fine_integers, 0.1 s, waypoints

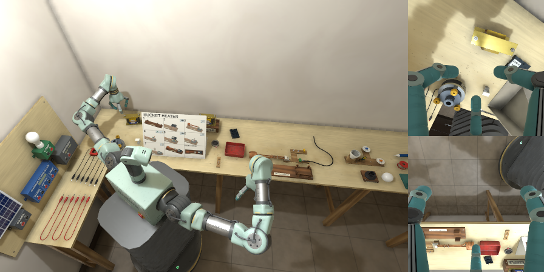R 329 -437 256, 0 0 -100, 0 100 0, 142, tips 0 -82 147, 71 41 147, -71 41 147. L 359 612 192, 1 0 -100, 100 -3 1, 60, tips 0 38 140, 33 -19 140, -33 -19 140. Base. Camera -201 -574 1300, 50 40 -77, 61 -79 -2
32946,-43705,25631,-5,-31396,-18,14210,0,-8182,14668,7069,4080,14674,-7069,4080,14675,35884,61199,19246,22557,21810,49,5998,0,3825,13966,3284,-1877,13950,-3282,-1894,13988,0,0,0

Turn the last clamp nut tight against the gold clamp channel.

done
